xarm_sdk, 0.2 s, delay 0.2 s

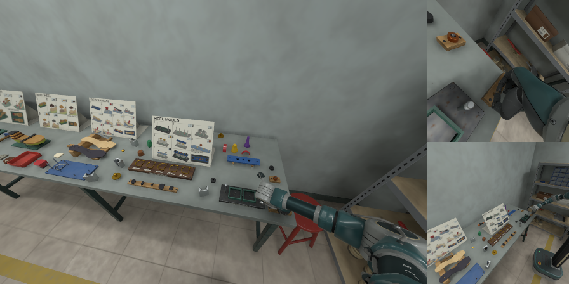R 438 -346 28, 2 0 -100, 0 -100 0, 0, tips 18 35 105, 19 54 107, 7 43 73, -10 40 64, -22 39 58. Base. Camera 137 -11 756, 75 -5 -66, -7 -100 0
arm.set_servo_cartesian([437.9, -345.5, 27.6, -179.8, -1.1, 0.2])
arm.set_gripper_position(0)
arm.move_thumb(17.8, 35.2, 105.5)
arm.move_index(19.2, 54.3, 107.0)
arm.move_middle(6.5, 43.4, 72.8)
arm.move_ring(-10.2, 40.3, 64.4)
arm.move_little(-21.5, 39.3, 58.2)
base.move(0.0, 0.0, 0.0)

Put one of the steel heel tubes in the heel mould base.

arm.set_servo_cartesian([438.0, -345.4, 36.7, -179.8, -1.1, 0.2])
arm.move_thumb(17.4, 38.5, 105.4)
arm.move_index(18.9, 51.5, 106.7)
arm.move_middle(6.6, 43.4, 68.8)
arm.move_ring(-10.1, 40.2, 60.5)
arm.move_little(-20.5, 40.3, 55.2)
base.move(-0.1, 0.0, 0.0)
